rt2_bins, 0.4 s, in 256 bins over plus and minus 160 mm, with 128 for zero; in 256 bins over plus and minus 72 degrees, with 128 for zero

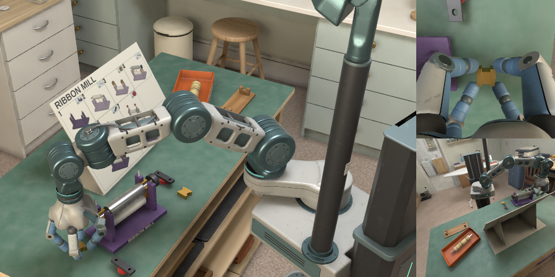R 344 595 51, 0 0 -100, 59 81 0, 38, tips 0 -28 157, 29 0 157, 0 29 158, -29 0 157. Base. Camera -579 1028 1090, 59 -55 -59, -67 -74 2

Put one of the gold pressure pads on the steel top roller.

0 131 111 190 128 128 128 218 128 128 128 128 128 128 128 127 128 128 128 128 128 128 128
